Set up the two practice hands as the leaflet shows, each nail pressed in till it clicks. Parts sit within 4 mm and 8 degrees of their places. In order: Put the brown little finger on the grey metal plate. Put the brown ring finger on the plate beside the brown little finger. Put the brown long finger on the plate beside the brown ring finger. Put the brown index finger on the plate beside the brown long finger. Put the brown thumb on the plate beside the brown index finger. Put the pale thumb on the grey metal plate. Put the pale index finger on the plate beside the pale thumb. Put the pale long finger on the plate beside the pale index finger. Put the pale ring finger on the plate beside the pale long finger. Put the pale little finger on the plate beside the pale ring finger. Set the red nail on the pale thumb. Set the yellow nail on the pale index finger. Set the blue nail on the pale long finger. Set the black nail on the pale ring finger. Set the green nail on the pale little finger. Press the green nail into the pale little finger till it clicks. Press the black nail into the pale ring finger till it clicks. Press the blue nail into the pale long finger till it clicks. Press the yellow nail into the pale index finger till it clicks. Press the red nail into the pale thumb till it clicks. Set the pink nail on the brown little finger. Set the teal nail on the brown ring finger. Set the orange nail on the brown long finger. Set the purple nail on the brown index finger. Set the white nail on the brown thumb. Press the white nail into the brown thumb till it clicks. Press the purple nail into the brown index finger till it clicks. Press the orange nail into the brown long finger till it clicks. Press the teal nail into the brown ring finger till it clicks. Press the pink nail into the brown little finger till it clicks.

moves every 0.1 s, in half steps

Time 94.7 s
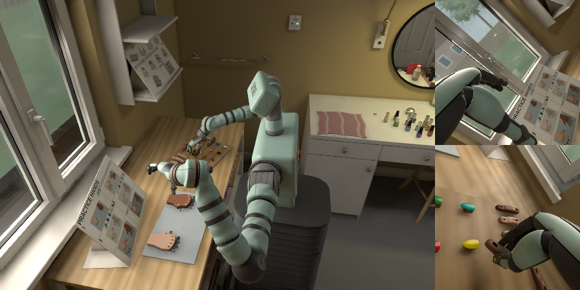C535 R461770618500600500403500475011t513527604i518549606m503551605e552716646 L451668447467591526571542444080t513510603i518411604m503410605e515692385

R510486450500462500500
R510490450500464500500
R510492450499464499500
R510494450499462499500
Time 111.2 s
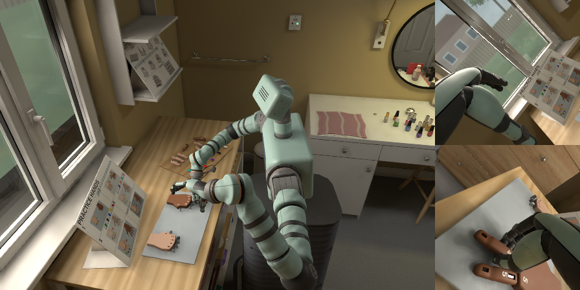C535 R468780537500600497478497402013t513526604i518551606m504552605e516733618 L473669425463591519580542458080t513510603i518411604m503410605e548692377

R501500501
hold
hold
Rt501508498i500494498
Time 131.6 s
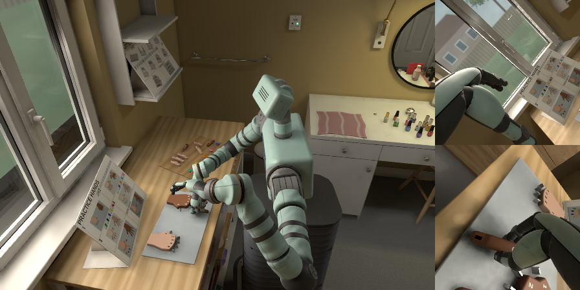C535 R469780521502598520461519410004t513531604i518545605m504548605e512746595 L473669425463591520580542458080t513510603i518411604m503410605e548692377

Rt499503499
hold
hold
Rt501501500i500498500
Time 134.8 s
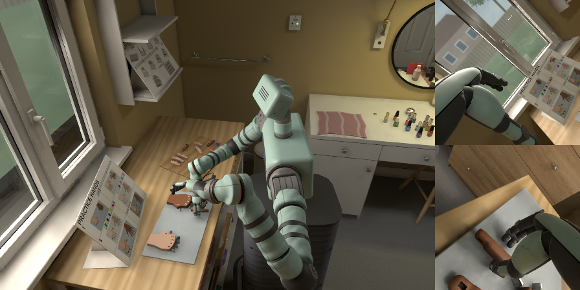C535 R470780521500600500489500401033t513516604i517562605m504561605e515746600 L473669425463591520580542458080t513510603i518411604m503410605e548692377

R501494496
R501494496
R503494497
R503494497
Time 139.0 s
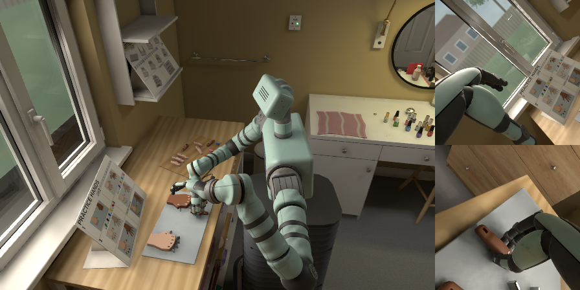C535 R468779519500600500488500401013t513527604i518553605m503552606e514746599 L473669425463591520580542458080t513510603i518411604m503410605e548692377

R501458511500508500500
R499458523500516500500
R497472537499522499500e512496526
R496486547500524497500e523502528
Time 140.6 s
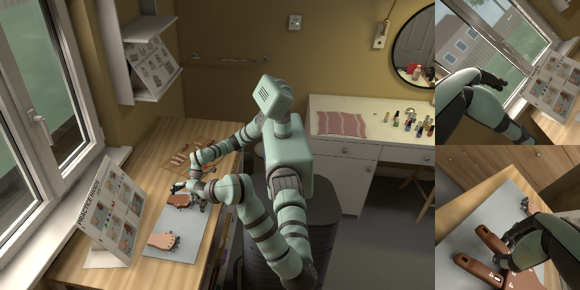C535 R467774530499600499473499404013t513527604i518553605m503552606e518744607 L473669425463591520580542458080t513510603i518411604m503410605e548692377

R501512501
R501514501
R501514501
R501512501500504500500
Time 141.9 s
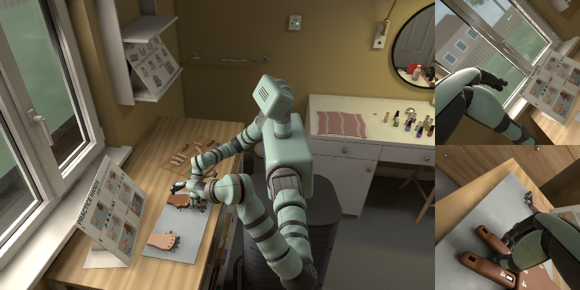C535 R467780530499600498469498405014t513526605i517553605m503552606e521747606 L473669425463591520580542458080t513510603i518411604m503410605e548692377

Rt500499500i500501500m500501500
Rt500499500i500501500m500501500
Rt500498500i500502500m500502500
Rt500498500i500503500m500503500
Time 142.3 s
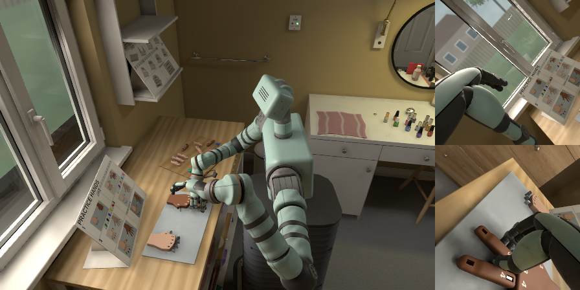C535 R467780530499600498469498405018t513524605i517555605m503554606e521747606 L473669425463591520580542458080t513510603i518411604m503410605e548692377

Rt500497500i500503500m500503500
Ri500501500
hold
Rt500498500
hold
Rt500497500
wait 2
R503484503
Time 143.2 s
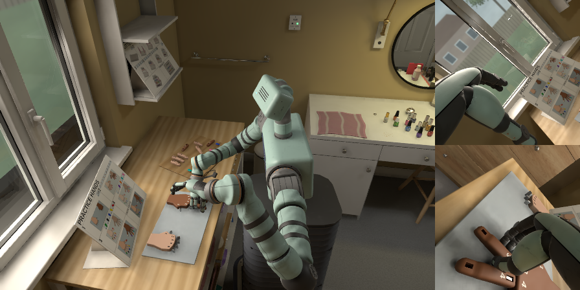C535 R467780529499600498469498405021t513522604i517556605m503556606e521747606 L473669425463591520580542458080t513510603i518411604m503410605e548692377

R503468505500498500500t500496500
R508454515500494500500t500498500m500501500
R516446527500488500500t500501500
R529456555500478500500t500502500m500501499e510470549
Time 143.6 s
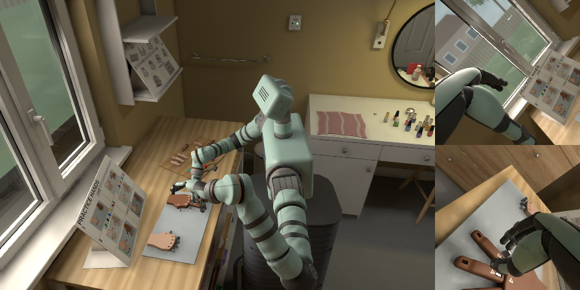C535 R469771533499600499473498404024t513520604i517556605m503557606e519742611 L473669425463591520580542458080t513510603i518411604m503410605e548692377

R540468581499474499500e531466565
R543478594500472497500i500501500e540462570
R539484601501470499500e544458565
R532490603501470499500e543456560
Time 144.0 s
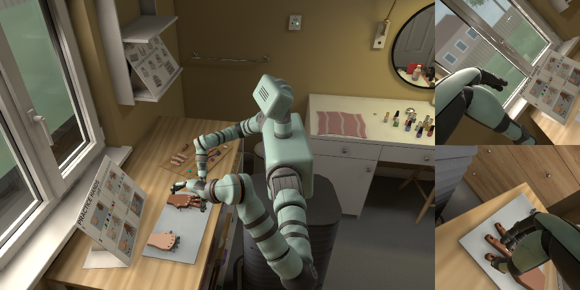C535 R477766552499600498494498400023t513521604i517557605m503557605e528734626 L473668425463591520580542458080t513510603i518411604m503410605e548692377

R525494605501470499500e540456551
R518496607501470499500e534458543
R514498608501470499500e529458536
R512500610501470499500e522460530
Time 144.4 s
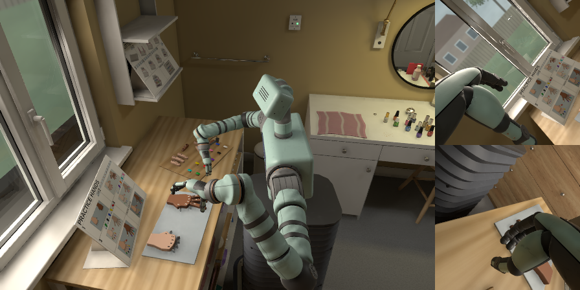C535 R481765576499600498517499401023t513521604i518557605m503557605e537725636 L473669425463591520580542458080t513510603i518411604m503410605e548692377

R511502608501470499500e516462525
R507502607501470499500e510466519
R505504609501470499500
R504504607503470500500
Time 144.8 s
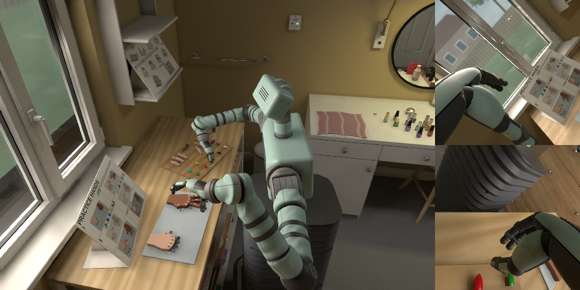C535 R482766599500600498539498408023t513521604i518557605m503557605e540717640 L473668425463591519580542458080t513510603i518411604m503410605e548692377

R502504609503470500500
R501506608503470500500
R501506608503470500500
R498506608503470500500
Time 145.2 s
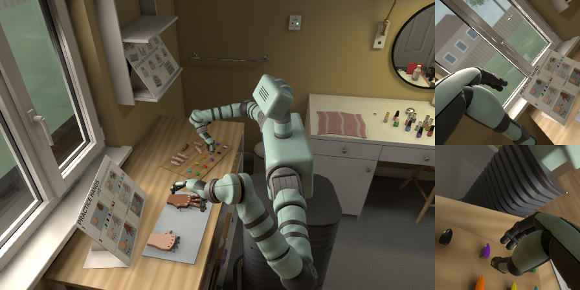C535 R482768623500600499559499419023t513521604i518557605m503557605e537712642 L473668426463591519580542458080t513510603i518411604m503410605e548692377

R498506608503470500500
R497508606503472500500
R496508604504472501500
R498506589504474501500e454494483
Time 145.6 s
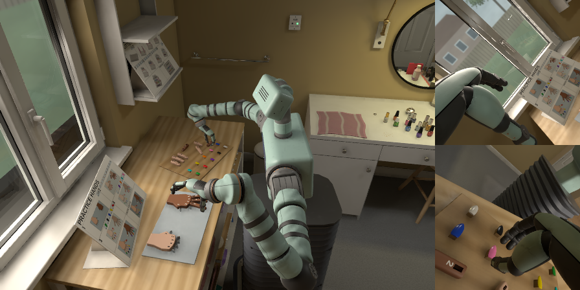C535 R481770647500600499575499434023t513521604i518557605m503557605e528711639 L473668426463591519580542458080t513510603i518411604m503410605e548692377

R499502574503478500500e452490482
R500500554503484500500e461496481
R499500537504490501500
R501500520503494500500
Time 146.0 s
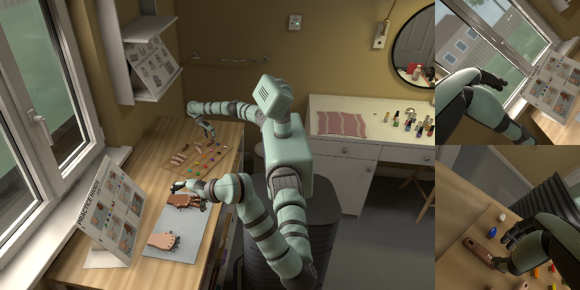C535 R480770660500600499582500443023t513521604i518557605m503557605e519709635 L473668426463591519580542458080t513510603i518411604m503410605e548692377

hold
hold
R501496499
hold
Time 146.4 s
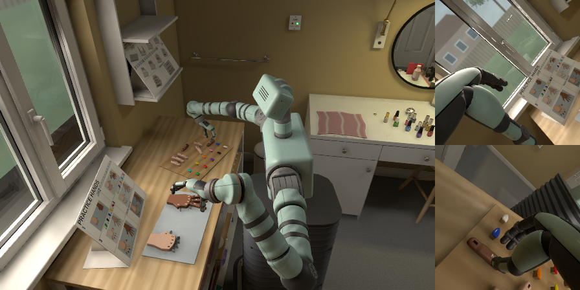C535 R481771660501600500583499444023t513521604i518557605m503557605e518710635 L473668426463591519580542458080t513510603i518411604m503410605e548692377

R501498499
R504508498501500501500
R505520497
R504530496
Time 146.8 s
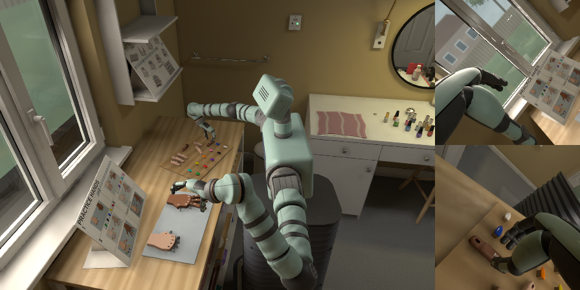C535 R481774660500600500583500444023t513521604i518557605m503557605e519711634 L473668426463591519580542458080t513510603i518411604m503410605e548692377

R503534497
R501530499
R501520499
R503508500
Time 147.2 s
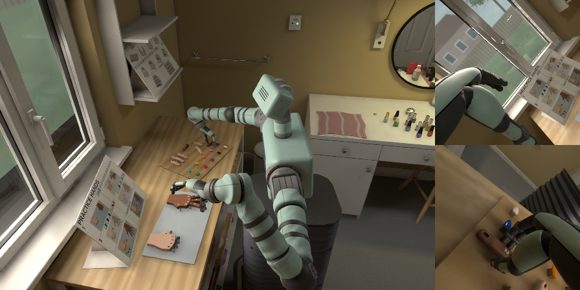C535 R481781660500600500583500444023t513521604i518557605m503557605e516715631 L473668426463591519580542458080t513510603i518411604m503410605e548692377

hold
hold
hold
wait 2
R503496497
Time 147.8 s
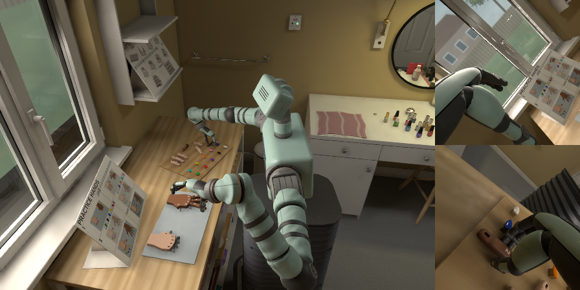C535 R481781660500600500583500444023t513521604i518557605m503557605e515715631 L473668426463591519580542458080t513510603i518411604m503410605e548692377

R501496496
hold
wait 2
Rt500505500i500495500m500495500
hold
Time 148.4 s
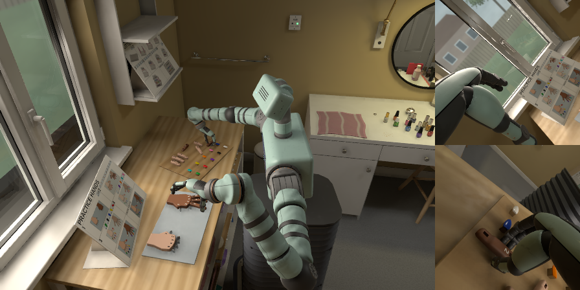C535 R481781659500600500583500444021t513522604i517556605m503556605e516715631 L473668426463591519580542458080t513510603i518411604m503410605e548692377

Ri500495500m500495500
Rt500504500i500495500m500495500
Rt500501500i500499500m501500500
Rt500505499i500497499m501499499
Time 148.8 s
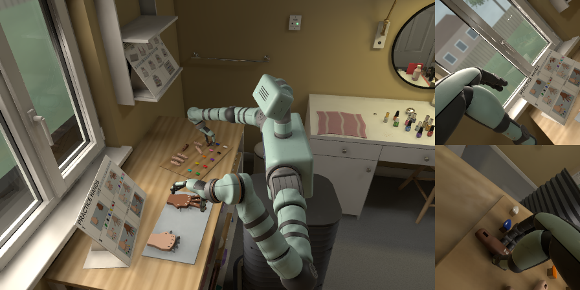C535 R481780659500600500583500444015t513525605i518552606m503552606e516715631 L473668426463591519580542458080t513510603i518411604m503410605e548692377

Rt501509497i500495498m500498499
Rt501511497i500493498m500497499
Rt501510497
Rt501511497i499493498m500496499
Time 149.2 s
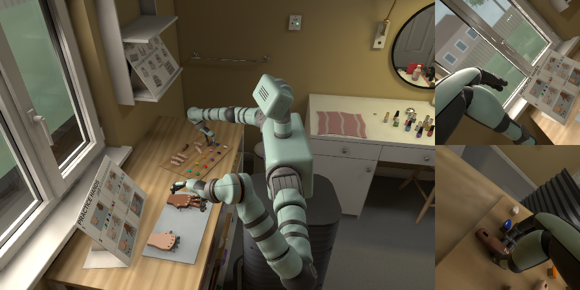C535 R481781659500600500583500444013t513526604i518552605m503552605e516715631 L473668426463591519580542458080t513510603i518411604m503410605e548692377

hold
Rm500496498
hold
R503490500
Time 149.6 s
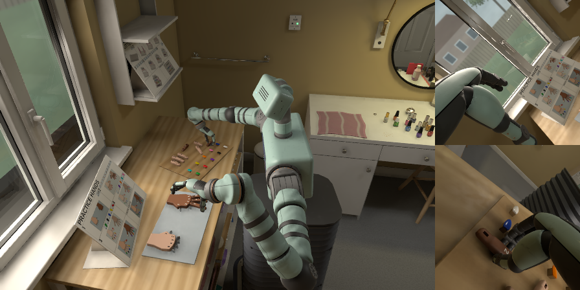C535 R481781659500600500583500444013t513526604i517552605m503552605e516715631 L473668426463591519580542458080t513510603i518411604m503410605e548692377

R503476500
R501464493500504500500
R500454484499512501500
R499454465499520501500
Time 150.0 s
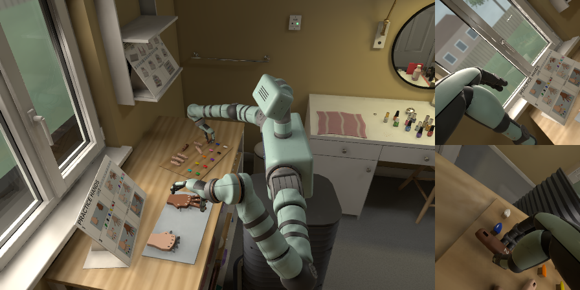C535 R480774658500600501581501441013t513526604i517552605m503552605e521712635 L473668426463591519580542458080t513510603i518411604m503410605e548692377

R496462438500528500500
R494474420500534500500
R492482413497536500500
R490486411497536500500
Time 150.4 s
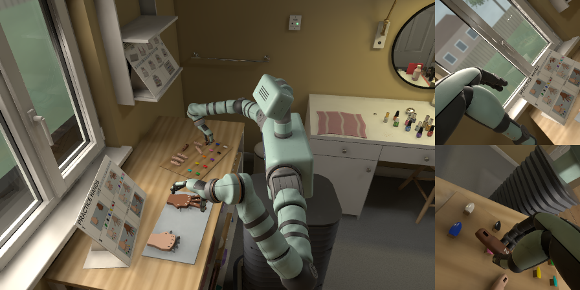C535 R479768642500600502565502424013t513526604i517552605m503552605e529708640 L473668426463591519580542458080t513510603i518411604m503410605e548692377

R490490411497536500500
R492492410496536502500
R492492410496538502500
R490494411497538500500
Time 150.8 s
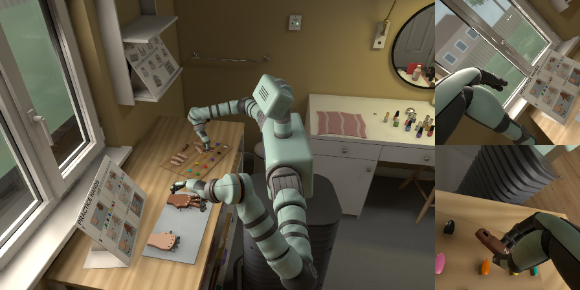C535 R477766622500600502541501409013t513526604i517552605m503552605e535709642 L473668426463591519580542458080t513510603i518411604m503410605e548692377

R490496411497536500500
R490498409497536500500
R490500409499536501500
R489500410499536501500
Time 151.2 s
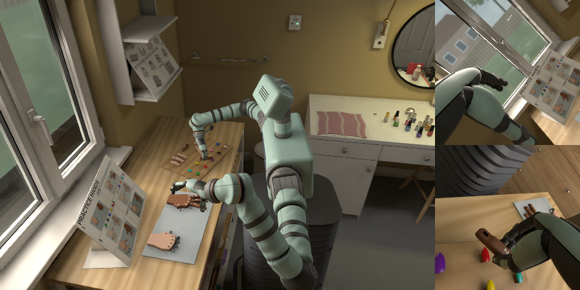C535 R474767602501600502515501401013t513526604i517552605m503552605e537712642 L473668426463591519580542458080t513510603i518411604m503410605e548692377

R490500411497536503500
R490502411497536503500
R489504410499538501500
R489504410499538501500
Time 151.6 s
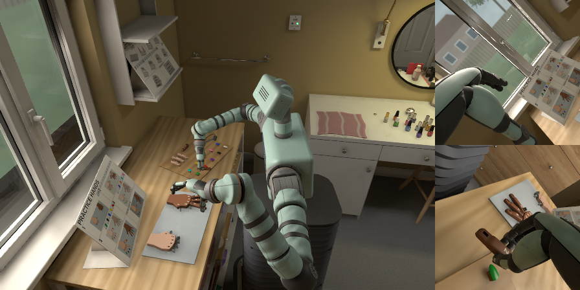C535 R472768582501600502487502401013t513526604i517552605m503552605e535717639 L473668426463591519580542458080t513510603i518411604m503410605e548692377

R490506409497536503500
R490506411497536503500
R490506414499534501500e474544466
R491506420499532501500e475548462
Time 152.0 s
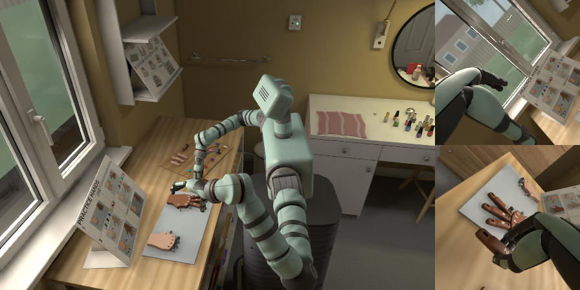C535 R470770562501600501461501408013t513526604i517552605m503552605e530724634 L473668425463591519580542458080t513510603i518411604m503410605e548692377

R492504431499528501500
R494504447499522501500
R496502462500516503500
R499500477t500510497i500492498m500497500
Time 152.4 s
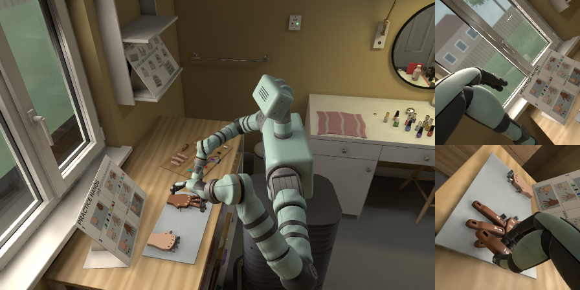C535 R468771550501600501446501416013t513526604i517552605m503552605e525732626 L473669425463591519580542458080t513510603i518411604m503410605e548692377

R501498493499502501500
hold
R501498501
hold
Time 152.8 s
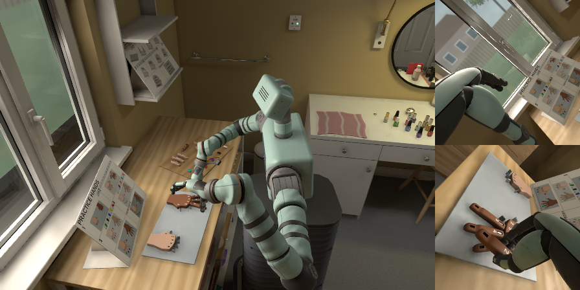C535 R468772549500600500445500417013t513526604i517552606m503552606e525732626 L473669425463591519580542458080t513510603i518411604m503410605e548692377

hold
hold
R503498503
hold
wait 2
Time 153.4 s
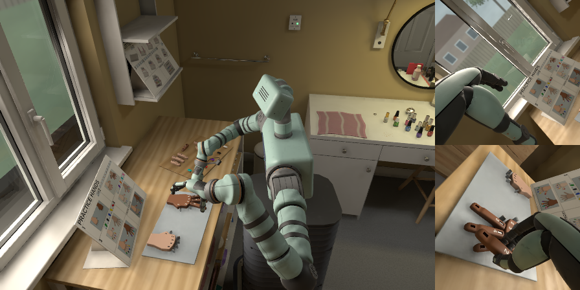C535 R468772549500600500445500417013t513526604i517552606m503552606e525732626 L473669425463591519580542458080t513510603i518411604m503410605e548692377

B501504500
B503516500
B505531501
B507542501
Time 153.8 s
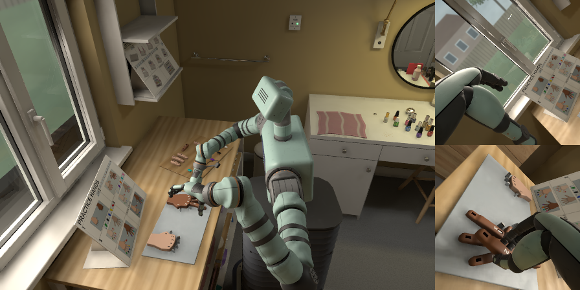C535 R466772541500600499445500416013t513526604i517552606m503552606e523732619 L472668418463591519580542458080t513510603i518411604m503410605e546692370

B507545501
B506540501
B505529501
Ri500493497m500496498
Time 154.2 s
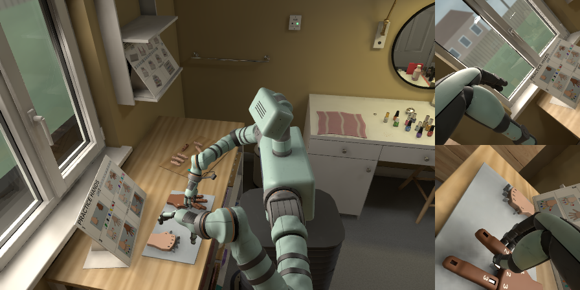C535 R462771522500600501445501416013t513526604i517552606m503552606e520732602 L468669398463591520581542459080t513510603i518411604m503410605e543692353

hold
hold
hold
hold
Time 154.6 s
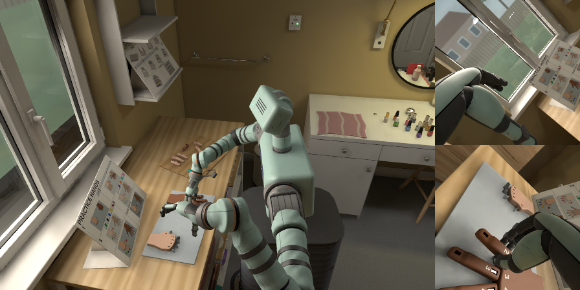C535 R463772525500600500445500416013t513526604i518551605m503552605e520732602 L469668402463591519581542458080t513510603i518411604m503410605e543692353

hold
hold
hold
hold
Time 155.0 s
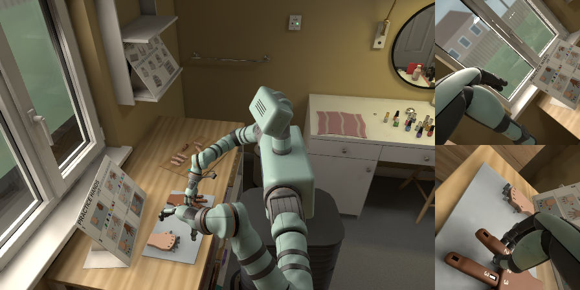C535 R463772524500600500445500416013t513526604i518551605m503552605e519732601 L468669400463591519581542458080t513510603i518411604m503410605e543692353

hold
hold
hold
hold
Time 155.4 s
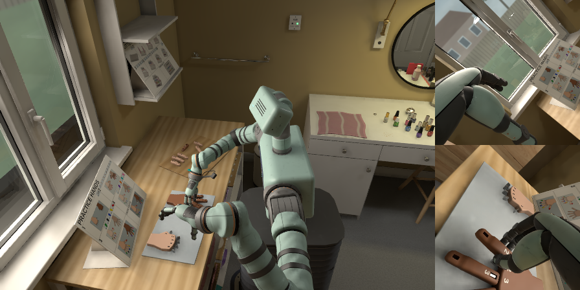C535 R463772524500600500445500416013t513526604i518551605m503552605e520732601 L468669401463591519581542458080t513510603i518411604m503410605e543692353

hold
hold
R501504501
R500512500
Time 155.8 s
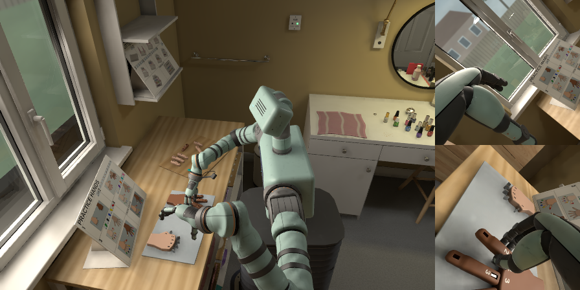C535 R463773524500600500445500416013t513526604i518551605m503552605e520733601 L469668401463591519581542458080t513510603i518411604m503410605e543692353

R499514499
R500512500
R501512501
R501514501
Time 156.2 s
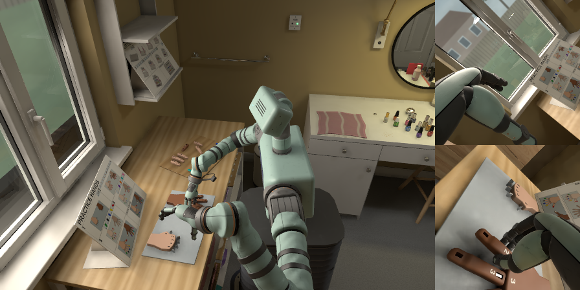C535 R462776524500600500445500416013t513526604i518551605m503552605e520734600 L468669401463591519581542458080t513510603i518411604m503410605e543692353

R501510501500502500500
R501506501500504500500
R501506499500506500500
R501504499500506500500
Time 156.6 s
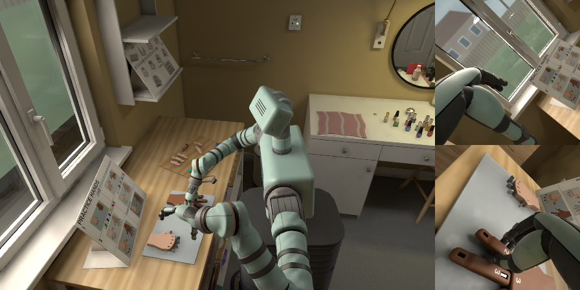C535 R462779524501600500442501418013t512526604i518551605m503552605e521736599 L468669401463591519581542458080t513510603i518411604m503410605e543692353

R501504501
R501506501499502501500t502511497
hold
hold
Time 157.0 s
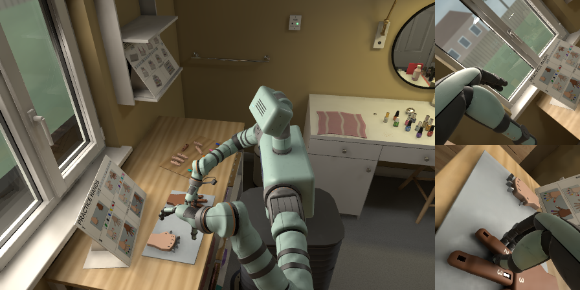C535 R462780524500600500441500419013t513526604i518551605m503552605e522737599 L469669401463591519581542458080t513510603i518411604m503410605e543692353

hold
Rt501505499i500497499m500498499
Rt499500500i500499500m500499500
Rt500499500i500501500m500501500
Rt500499500i500502500m500502500
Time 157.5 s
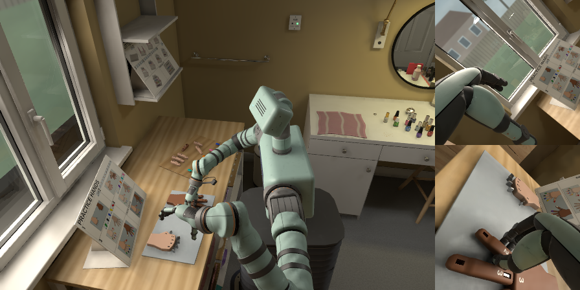C535 R462780524500600500441500419015t513525605i518552605m503552606e522737599 L468669401463591519581542458080t513510603i518411604m503410605e543692353

Rt500498500i500502500m500503500
Rt500497500i500503500m500503500
Rt500497500i500502500
Rt500496500
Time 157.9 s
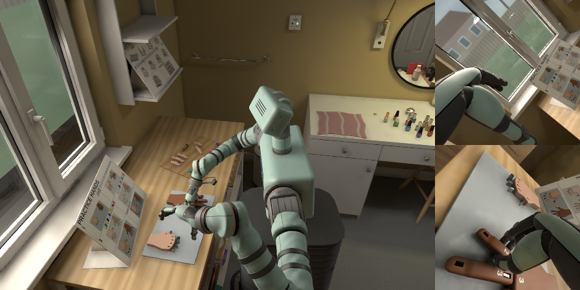C535 R462780524500600500441500419019t513524604i518556605m503556605e522737599 L468669401463591519581542458080t513510603i518411604m503410605e543692353

hold
Rt500496500
R503498503t499495500
hold
hold
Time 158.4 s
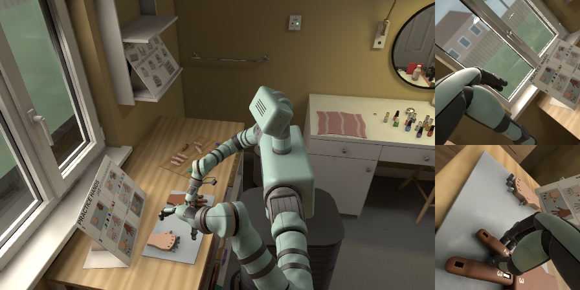C535 R462780524500600500441500419020t513523604i518556605m503556605e522737599 L468669400463591519581542458080t513510603i518411604m503410605e543692353

Rt499494501
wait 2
R503484503t499493502
R503470505500502500500
R500456516500508500500t499494501
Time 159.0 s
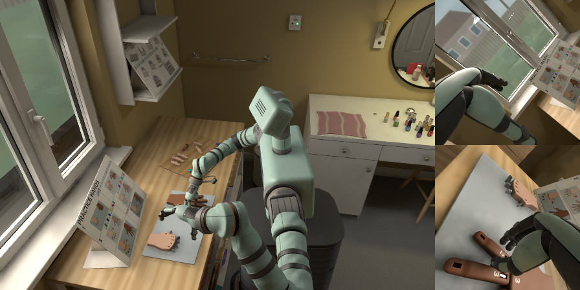C535 R462777524500600500441500419024t513519605i518556605m503556605e522736600 L468669401463591519581542458080t513510603i518411604m503410605e543692353

R498450530500514500500t500498500m500501500
R493460556500520500500t500503499
R488472583500528500500t500505499i500501500
R486480597500532500500m501500500e542468540
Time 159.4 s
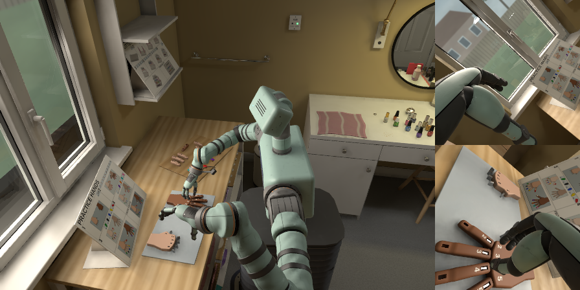C535 R460769536500600500429500430024t513519605i518556605m503557605e525728607 L468669401463591519581542458080t513510603i518411604m503410605e543692353

R486486600500532500500e546470535
R486490600500532500500e543466533
R485492602500532500500e540466527
R485494602501532501500e535468523
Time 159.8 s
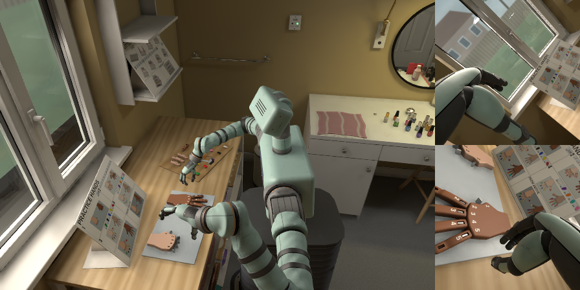C535 R457766559500600499414500450023t513521604i518557605m504557606e535721615 L469668401463591519581542458080t513510603i518411604m503410605e543692353

R488494601503532500500e531472519
R488496601501532499500
R485496602501532501500
R485498602501532501500
